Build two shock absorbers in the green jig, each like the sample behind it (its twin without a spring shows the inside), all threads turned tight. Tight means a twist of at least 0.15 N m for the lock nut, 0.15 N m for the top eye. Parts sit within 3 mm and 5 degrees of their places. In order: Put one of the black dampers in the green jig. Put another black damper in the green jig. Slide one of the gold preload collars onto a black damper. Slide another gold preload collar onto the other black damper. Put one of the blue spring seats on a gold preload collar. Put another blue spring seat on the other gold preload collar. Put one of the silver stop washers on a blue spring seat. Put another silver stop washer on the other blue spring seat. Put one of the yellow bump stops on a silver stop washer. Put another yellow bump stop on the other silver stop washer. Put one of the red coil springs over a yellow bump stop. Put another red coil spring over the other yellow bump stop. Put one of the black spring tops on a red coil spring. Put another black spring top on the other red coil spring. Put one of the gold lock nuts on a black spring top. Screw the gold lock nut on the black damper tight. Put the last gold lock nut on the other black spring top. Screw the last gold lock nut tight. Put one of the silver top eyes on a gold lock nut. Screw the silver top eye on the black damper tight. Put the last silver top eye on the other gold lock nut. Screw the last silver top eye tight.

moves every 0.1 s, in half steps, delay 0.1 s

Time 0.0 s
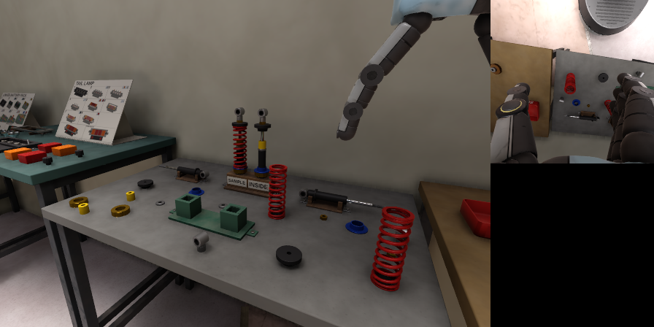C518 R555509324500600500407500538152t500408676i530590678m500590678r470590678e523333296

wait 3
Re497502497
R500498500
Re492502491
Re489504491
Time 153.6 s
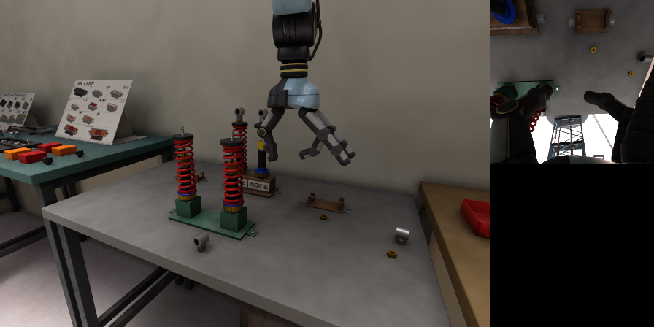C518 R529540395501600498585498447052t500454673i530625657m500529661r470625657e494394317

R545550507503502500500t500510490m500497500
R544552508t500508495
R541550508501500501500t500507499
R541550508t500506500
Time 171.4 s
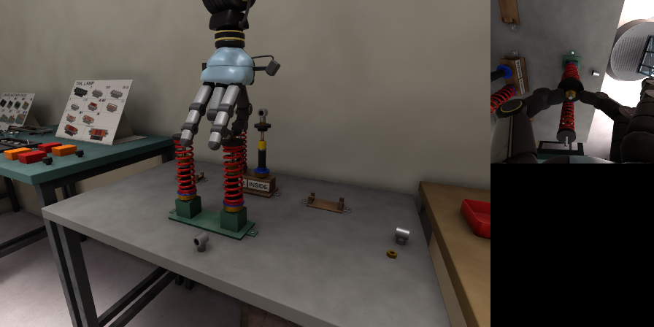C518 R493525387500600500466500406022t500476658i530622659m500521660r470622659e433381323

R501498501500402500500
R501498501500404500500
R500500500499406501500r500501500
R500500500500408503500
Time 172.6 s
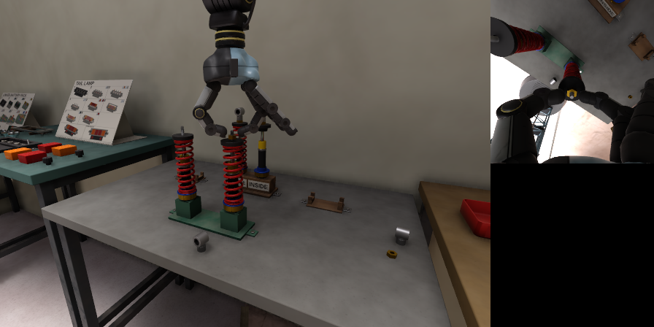C518 R493525388500600500597500523022t500476658i530625657m500521660r470625657e454376313

R500500500500408500500
R499500501500408500500
R500500500500408500500
R499500501501408501500t500501500m500498500
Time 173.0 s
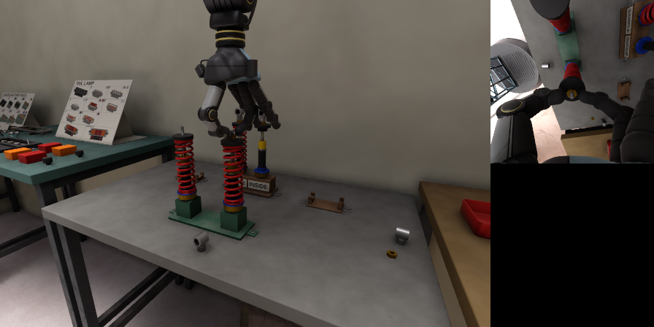C518 R493525388500600500560500580022t500476658i530625657m500521660r470625657e460376311

R499498499501410501500t500505500m500495500
R499498499500410500500m500494500
R500500500500408500500m500494500
R500502500500408500500t500504500m500494500
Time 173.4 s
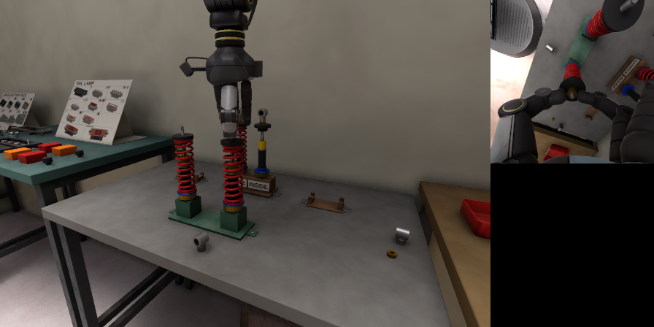C518 R493525388500600500495500600015t500479658i530625657m500518661r470625657e466376308

R500500500499430501500m500499500
R499500501499464501500t500501499m500496498
R500502503500512500500t500501498i500497503m500494497r500497502
R501502501500560500500t500503497i500495504m500492496r500495504
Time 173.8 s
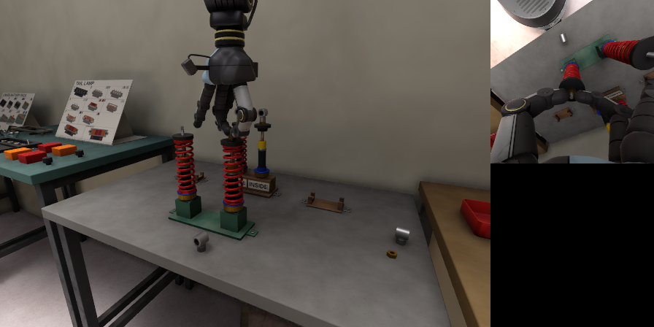C518 R493525388499600500447500585010t500481658i530625657m500515661r470625657e471377307

R500500500500586500500t500504498i500494505r500494505
R501500501500594500500t500505497i500495504m500492496r500492506
R503500500500594500500t500506497i500493505r500492506
R501500499500594500500i500493505m500491496r500492506
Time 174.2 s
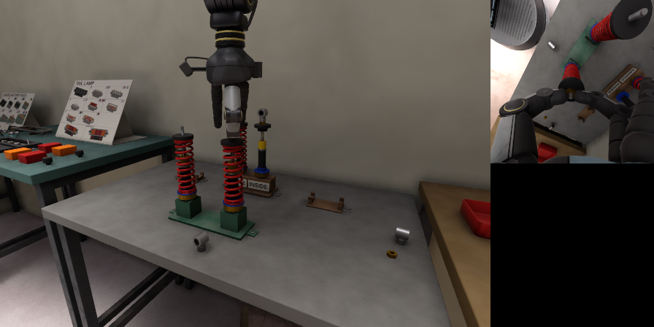C518 R493525388499600500499500600010t500480658i530619662m500514660r470618662e466376309

R503500497500594500500t500507497i500493505m500490495r500493505
R503500497499594499500i500493505m500489495r500494504
R503500497499594499500t500508496i500493504m500488494
R501500499501592499500i500495503r500496502
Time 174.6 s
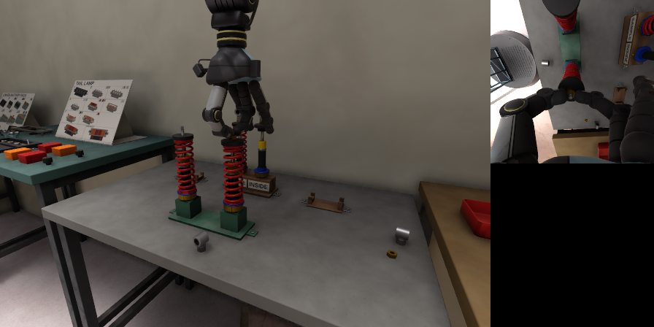C518 R493525388499600500565501576009t500481658i530611668m500514660r470609669e460376312

R500502497501592499500t500509495i500495503m500487493r500496502
R502502496500594500500i500496502m500486492r500495503
R500502497500594500500t500510495i500495503m500485492r500496502
R500502497499592499500t500511494i500496502m500484491r500496502
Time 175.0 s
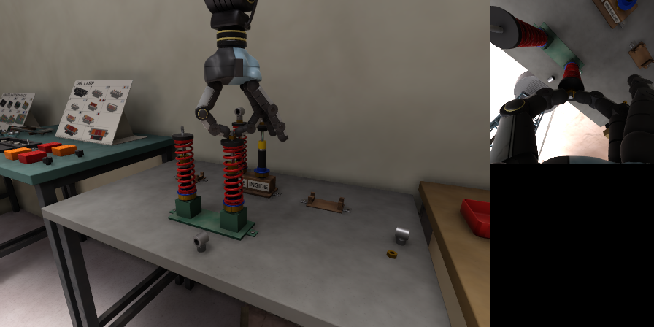C518 R494525388499600501599501516009t500481658i530604672m500513660r470604671e454376314

R500500497499592499500i500496502r500496502e476502512
R499502499500592500500i500496502m500483490r500496502
R500502497500594500500
R499502496499594499500t500512493i500496502m500482490r500496502
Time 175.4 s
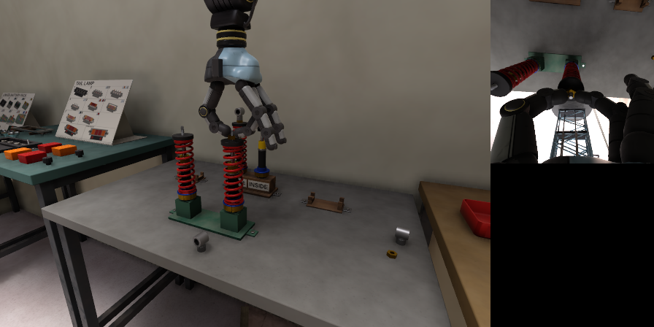C518 R494525387499600500586501448009t500481658i530599674m500513660r470600674e448377316

R499502499499592499500
R499502499499592499500
R499502499500594500500
R496502498500594500500
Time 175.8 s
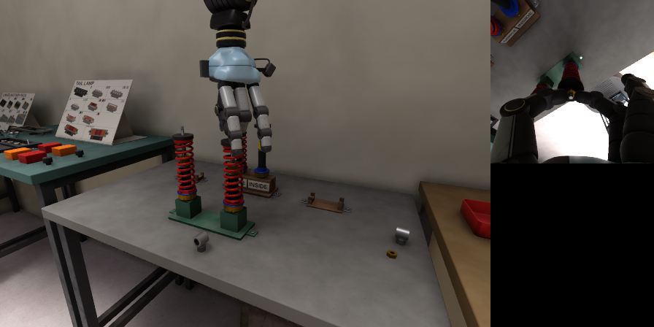C518 R493525387499600500532500405009t500481658i530596676m500513661r470596676e441378319

R496502498499592499500
R497502500499594499500t500506497m500491495
R500502503499596499500t500499500m500499500
R501502501499576499500m500501500
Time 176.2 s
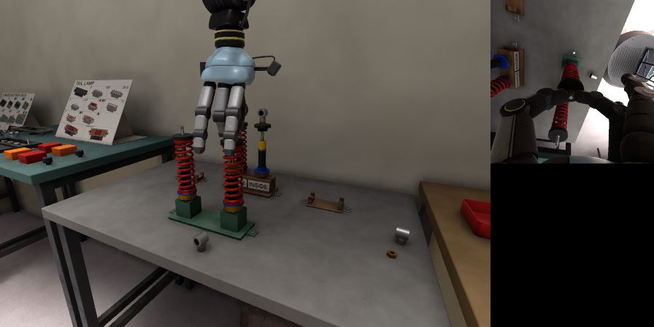C518 R493525387499600500462500407009t500481658i530596676m500513661r470596676e433380323

R501502501500536500500t500499500
R501502499500508500500t500499500m500502500
R501500499t500498500m500502500
Rt500494500i500502499m500506500r500502499
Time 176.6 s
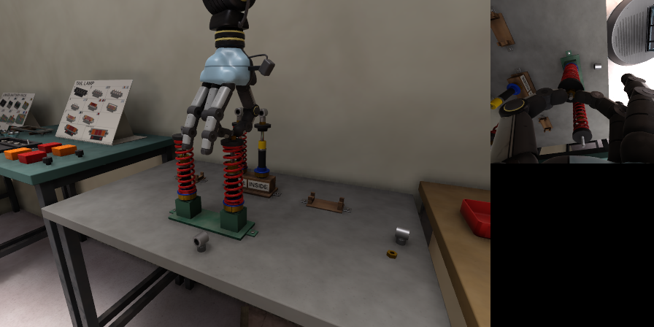C518 R493525387499600500433500426011t500480658i530596676m500514661r470596676e428382326

Rt500493500i500515492m500507500r500515492
Rt500497500i500519489r500517490
Rt500501500i500519488r500516490
R500500500500478500500i500515489m500501499r500515489
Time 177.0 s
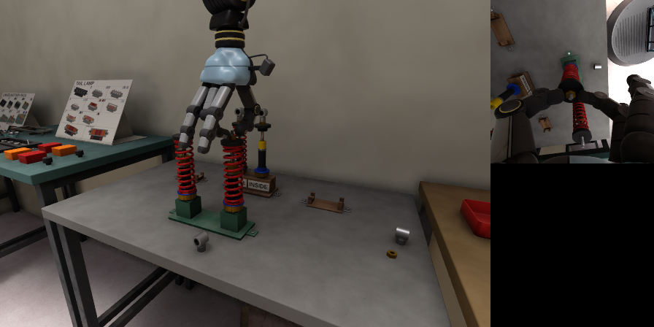C518 R493525387500600500433500426023t500474658i530608670m500521661r470607670e428382326

R500500500500438500500i500510492r500512491
R503500500500412500500i500507494r500509493
R503500500501402501500
R500498500501402501500
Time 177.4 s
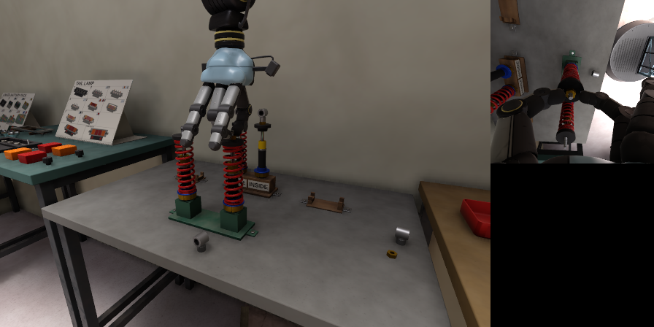C518 R493525387500600500467500406022t500476658i530623659m500521660r470623659e433381324

R501498499500404500500
R500500500500406500500
R500500500499408501500
R503500500499408501500
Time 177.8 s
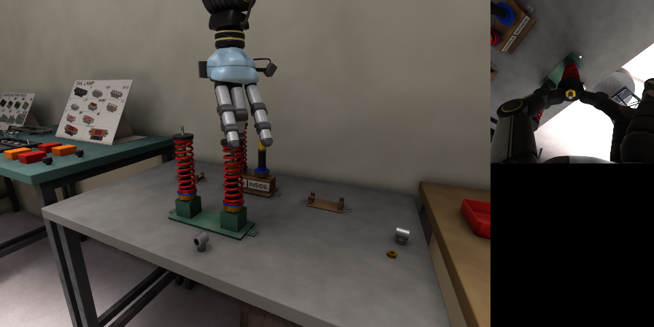C518 R493525387500600500538500408022t500476658i530624657m500521660r470625657e441378320

R501500501501408501500
R501500501501408501500
R500498500500406500500
R500500500500406500500
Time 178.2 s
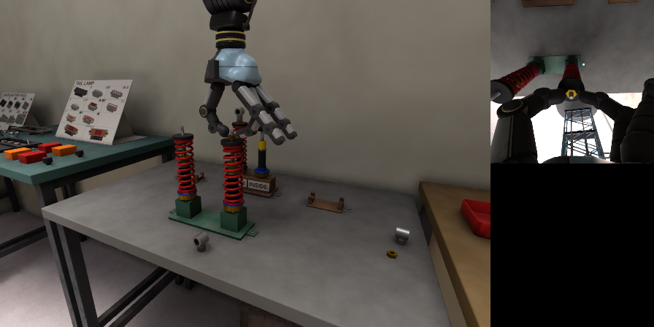C518 R493525387500600500589500454022t500476658i530624657m500521660r470625657e448377317

R499500501501408501500
R501500501500408503500
R501498501500408500500
R500500500500408500500
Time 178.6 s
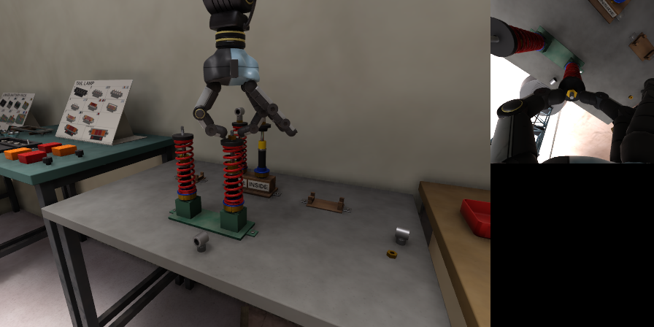C518 R493525388500600500597500523022t500476658i530624657m500521660r470625657e454376314

R499500499500406500500
R500500500500406500500
R499500501499408501500t500501499m500499500
R499500501500408503500t500505499m500495500
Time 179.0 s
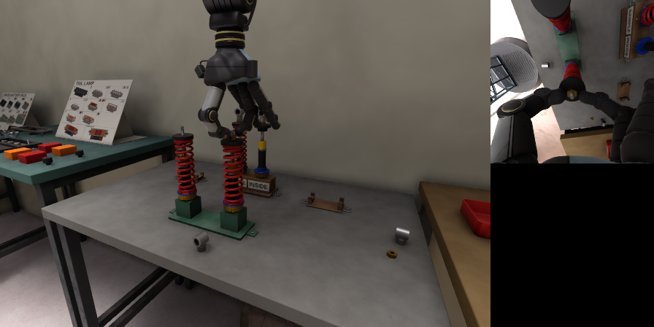C518 R493525388500600500559500581022t500476658i530624657m500521660r470625657e460376311

R500500500501408501500
R500498500500408500500t500504500m500495500
R499498501500408500500t500503500m500495500
R500500500500426500500t500503500m500495500
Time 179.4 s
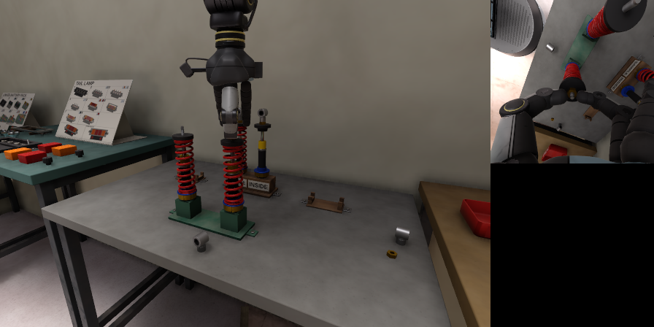C518 R493525388500600500493500600013t500480658i530624657m500517660r470625657e467376308

R500500500500460500500t500498500m500495500
R499500501500506500500t500501499m500497499
R501502501500556500500t500505497i500495504m500492495r500497503
R503502500500586500500t500510494i500493506m500487491r500493506
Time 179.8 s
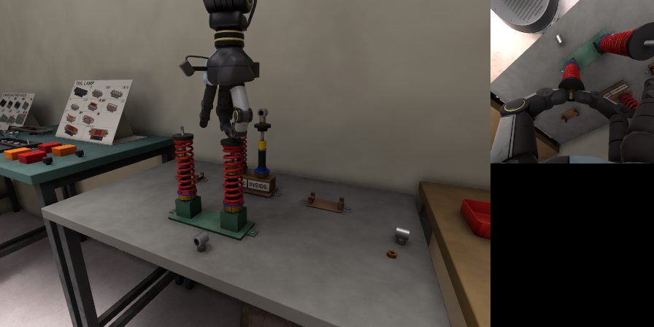C518 R493525388500600500463500593010t500480658i530624657m500513660r470625657e469376307

R503500500500594500500t500511494i500492506m500485490r500492507
R503500500500596500500t500512494i500492506m500483490r500492506
R501500499500596500500i500492506r500492506
R501500499500594500500i500492505r500492506
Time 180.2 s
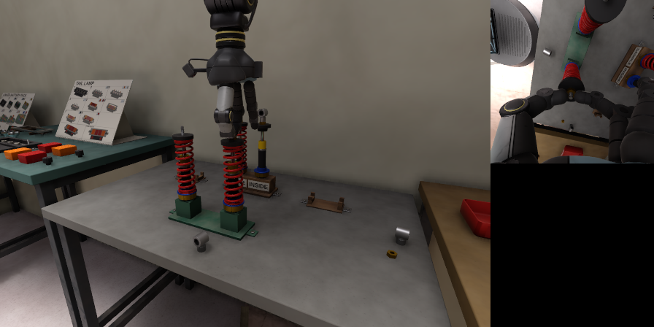C518 R493525388500600500530500595009t500481658i530616664m500514660r470617664e463376310

R501500499500592500500i500492505r500492505
R503502497500594500500i500492505r500493504
R502502496501594499500i500492505r500496502
R500502497500594497500i500492505r500494503
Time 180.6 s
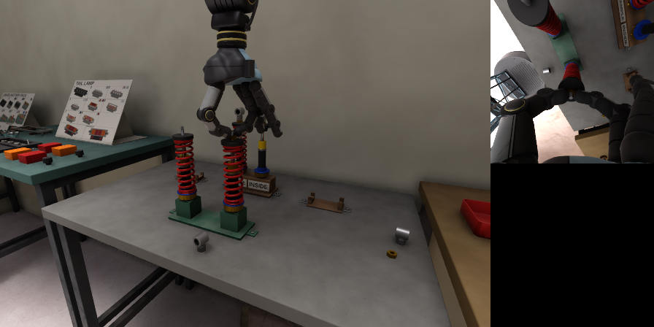C518 R494525388499600500585501553009t500481658i530606670m500514660r470606671e457376313

R500502497499594499500i500492504r500493504e476502509
R500502497500594500500
R502502496500594500500r500495502
R500502497499594499500i500497501
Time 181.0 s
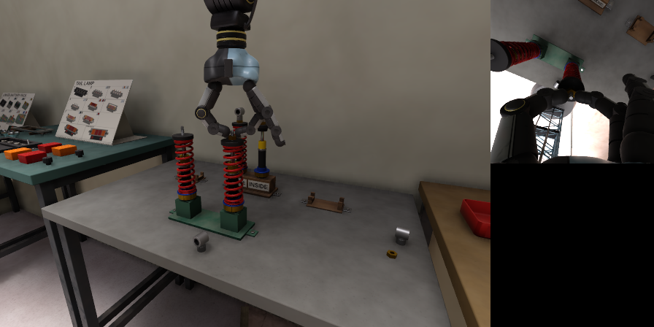C518 R494525387499600500599501484009t500481658i530597675m500514660r470600674e452376315

R499502499499594499500
R500502497500594500500r500497501
R499502496500594500500
R497502497499594499500
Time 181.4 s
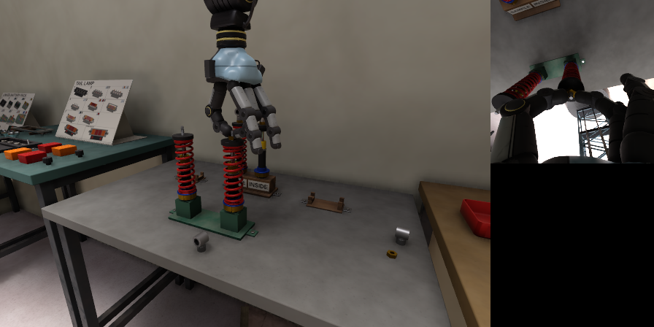C518 R493525387499600500565501424009t500481658i530594676m500514660r470596675e445377318

R497502500499594499500
R499502499499592499500
R499502499499592499500
R497502500499594499500t500506497m500491495
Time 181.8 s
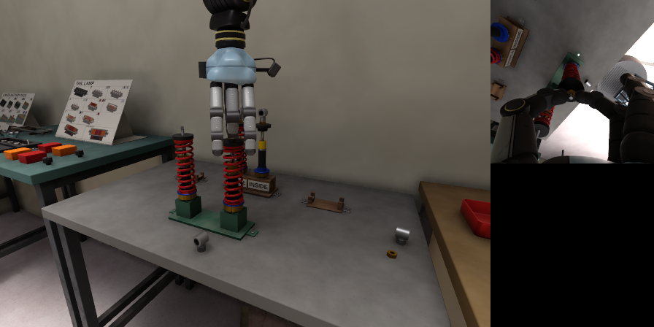C518 R493525387499600501499500400009t500481658i530594676m500514660r470595676e437379321

R499502501500594500500t500500501m500499500
R501502501500580500500t500499500m500501500
R500502500499544499500t500499500
Rt500499500m500502500
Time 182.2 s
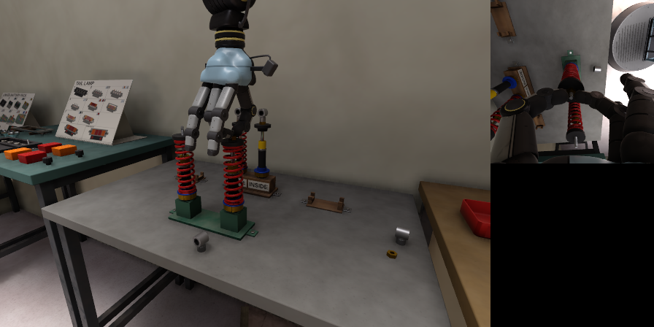C518 R493525387499600501437500422010t500481659i530594676m500514660r470594676e429382325

R500500500t500498500m500502500
Rt500494500i500502499m500505500r500502499
Rt500493500i500515492m500506500r500515492
Rt500497500i500520489r500520489
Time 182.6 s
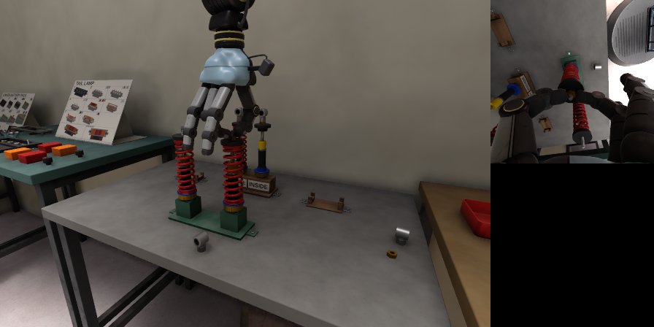C518 R493525387500600500433500426015t500478658i530594676m500516660r470595676e428383326

Ri500520488r500520488
R500500500501484501500t500502500i500516489r500516489
R500500500501446501500i500511491r500511492
R503500497500416500500i500507494r500507494
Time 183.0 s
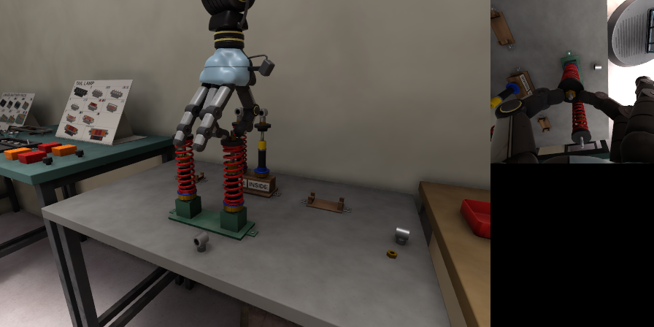C518 R492525387500600500437500423022t500475658i530617663m500521660r470617663e429382325

R501500499500404500500
R501498501500402500500i500502498r500503497
R503498500500404500500
R503500500499406501500
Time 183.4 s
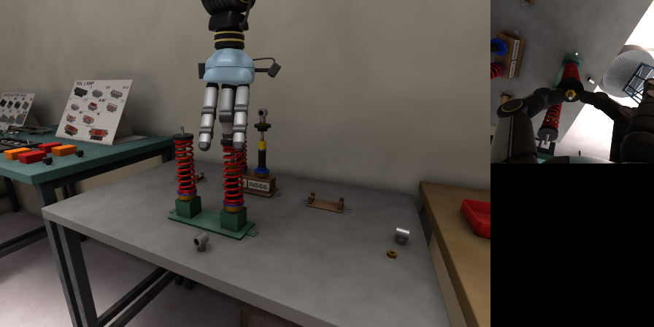C518 R493525387500600500500500400021t500476658i530624658m500521661r470622660e437379322

R500500500499406501500
R500500500501406501500
R500498500501408501500
R501498501501408501500
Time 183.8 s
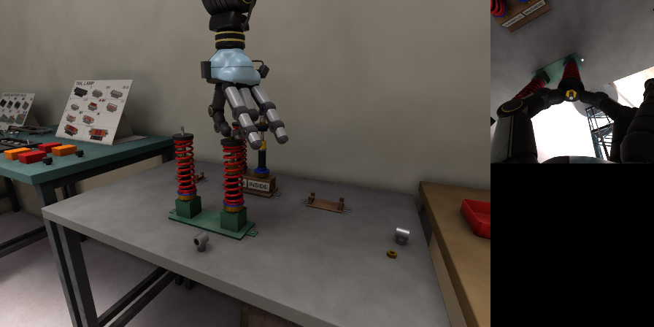C518 R493525387500600500565500424021t500476658i530624657m500521661r470622659e444378318

R500500503500406500500
R500500500500406500500
R500500500499408501500
R501500501499408501500
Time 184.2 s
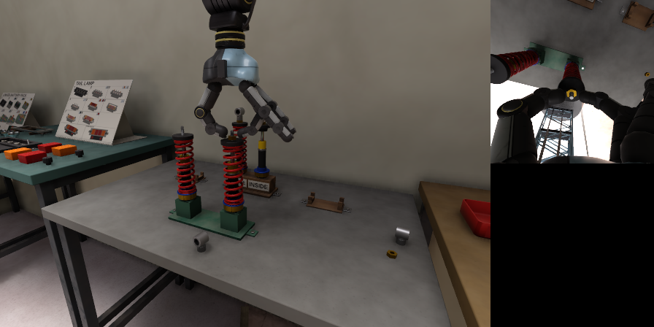C518 R493525387500600500599500485021t500476658i530624657m500521661r470622659e451377315

R501500501501408501500
R500500500501408501500
R500500500500406500500
R499500501500406500500
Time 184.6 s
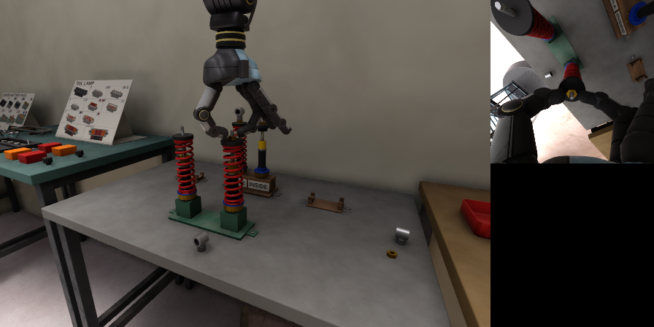C518 R493525388500600500585500552021t500476658i530624657m500521661r470622659e457376313

R499498501500408500500t500501500m500499500r500503497
R500498500500408500500t500504500m500495500
R500500500499406501500t500505500m500494500
R499502499499406501500m500494500r500503497
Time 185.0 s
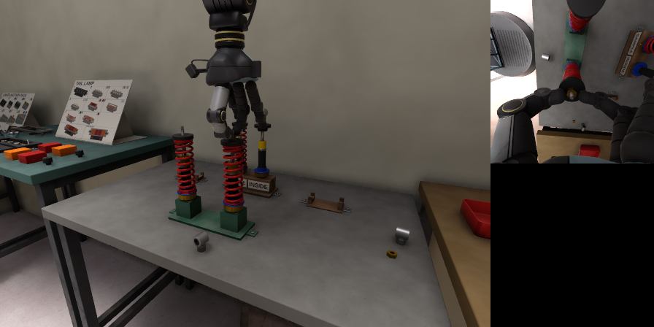C518 R493525388500600500531500595019t500477658i530624657m500520661r470622660e463376310

R500500500501408501500t500504499m500494499
R499500499501422501500t500500499m500499499
R500500500500452500500t500502498i500499502m500495497r500503498
R499500501500496500500i500496504m500495497r500500499
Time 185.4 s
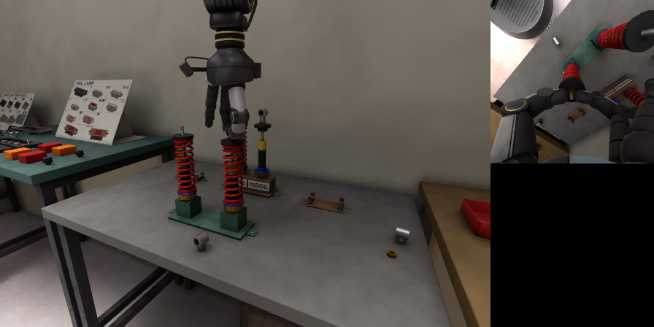C518 R493525388500600501465499594010t500481658i530624657m500515660r470621660e469376307

R500500503500548500500t500502499i500494505m500495498r500499501
R501500501500582500500t500503499i500493506m500494498r500495504
R501500501500594500500t500504498i500494505m500493497r500493506
R503500500500596500500t500505498i500493505m500492497r500495504
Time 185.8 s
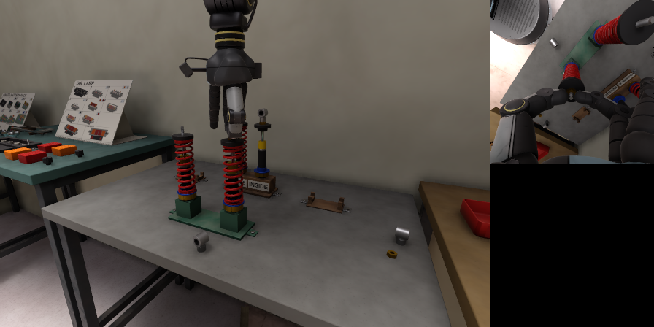C518 R493525388500600500490500599009t500481658i530619662m500514660r470621661e467376309

R503500500500594500500i500496503m500492496r500496503
R501502499500594500500t500506497i500496503m500491495
R503502497500594500500t500507497i500495503m500490495r500497502
R503502497500594500500t500507496i500496503m500489494r500496503
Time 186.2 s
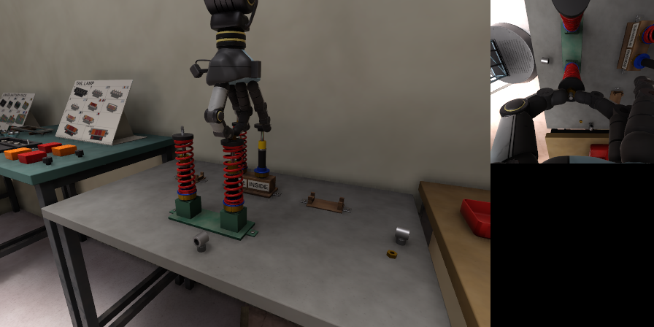C518 R493525388499600500558500582009t500481658i530613666m500514660r470614665e461376311

R501502499500594500500
R500502497499594499500t500508496i500496502m500488494r500496503
R500502497499594499500t500509495i500498501m500487493
R502502496499594499500i500497501m500486492e476502509
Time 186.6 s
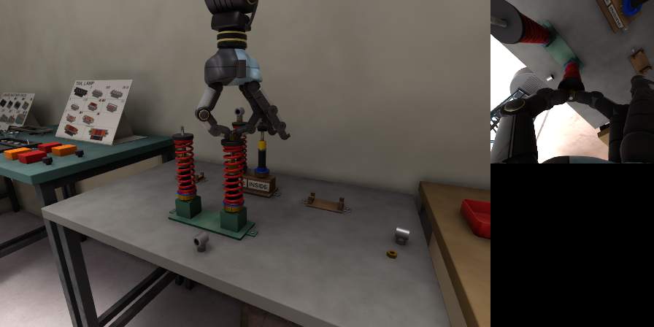C518 R494525388499600500597501524009t500481658i530609669m500514660r470611668e454376314

R502502496500594500500t500510495i500495503
R499502496500594500500i500494503m500485492r500499501
R497502497499594499500i500493503m500484491r500498501
R499502499499594499500t500511494i500495503m500483490r500499501
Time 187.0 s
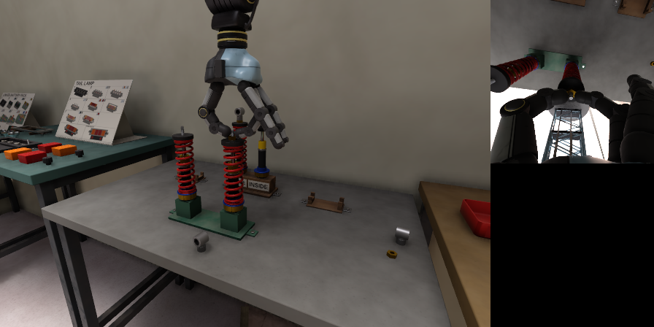C518 R494525387499600500589501455009t500481658i530603672m500514660r470609670e449377316

R500502497499594499500i500496502
R500502497499594499500i500496502r500498501
R497502497500594497500r500499500
R496502498499594499500
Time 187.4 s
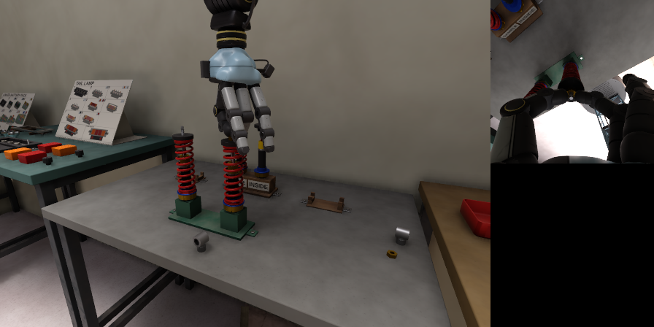C518 R493525387499600500538500407009t500481658i530597675m500514660r470607671e442378319

R496502498500594500500r500497502
R499502501500594500500t500507496m500489494r500497502
R499502501499594499500t500501499m500498499r500499501
R500502503499586499500t500499500m500501500r500501499
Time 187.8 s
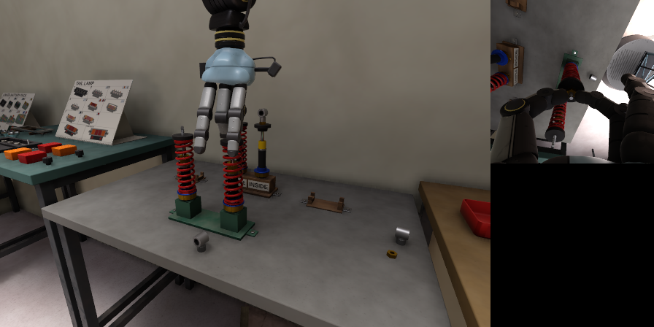C518 R493525387499600501468500405009t500481658i530596676m500514660r470605672e433380323

R501502501500550500500
R501502499500516500500t500499500m500502500
R501500499t500498500m500502500
Rt500495500m500505500
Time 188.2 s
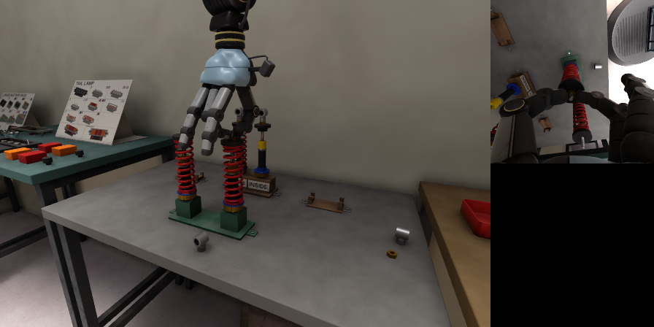C518 R493526387499600500433500426011t500480658i530596676m500515660r470605671e428383326

Rt500494500i500513493m500507500r500509494
Rt500497500i500520489m500505500r500514490
Ri500520488r500514489
R500500500500490500500t500501500i500516489r500511492
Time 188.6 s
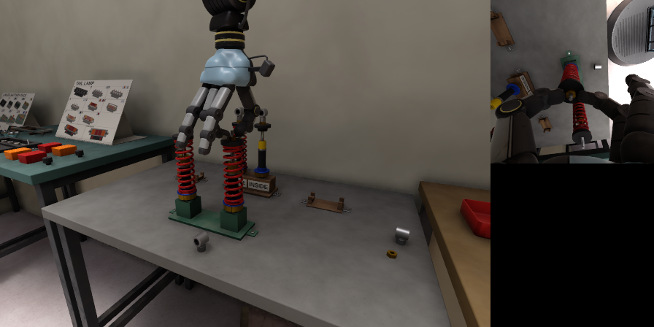C518 R493526387499600500433500426022t500475658i530606670m500521660r470612667e428383326

R500500500500456500500i500510492r500507494
R501500499500420500500i500507494
R503500500500404500500r500502498
R503498500501402501500i500502498
